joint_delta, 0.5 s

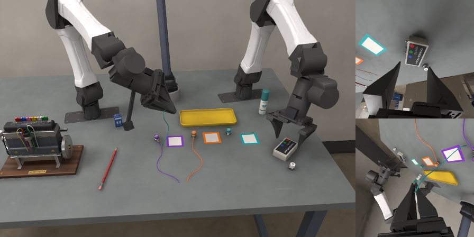R joints 31 -15 128 26 45 -97, 317 -43 154, 4 84 -53, -55 -43 -72, 5. L joints -3 12 105 50 72 -55, 410 300 56, 22 -30 -93, 81 58 0, 66. Camera 1022 -174 656, -79 16 -59, 21 98 -1

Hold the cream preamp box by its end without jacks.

R500500500500500500498 L516519503477503514499
